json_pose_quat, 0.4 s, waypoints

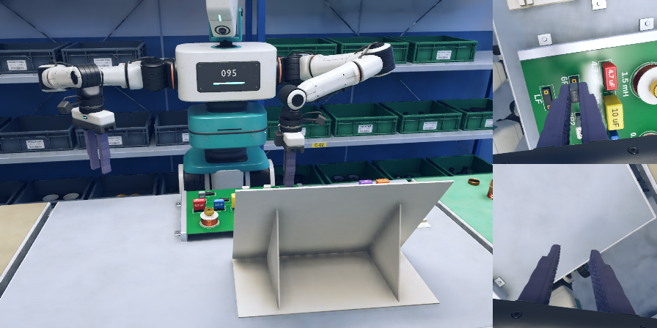R 330 -390 958, 0 0 -100, -69 -73 0, 40. L 374 152 892, 0 0 -100, 100 0 0, 12. Base. Camera 1439 -119 1423, -91 12 -40, 14 99 0
{"right": {"position": [0.330, -0.390, 0.958], "rotation": [0.001, 0.929, -0.370, 0.002], "gripper": 0.040}, "left": {"position": [0.374, 0.152, 0.892], "rotation": [0.000, 0.706, 0.708, 0.001], "gripper": 0.012}, "base": [0.000, 0.000, 0.000]}

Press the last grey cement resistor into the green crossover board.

{"right": {"rotation": [0.000, 0.929, -0.370, 0.002]}, "left": {"position": [0.374, 0.153, 0.883], "gripper": 0.000}}
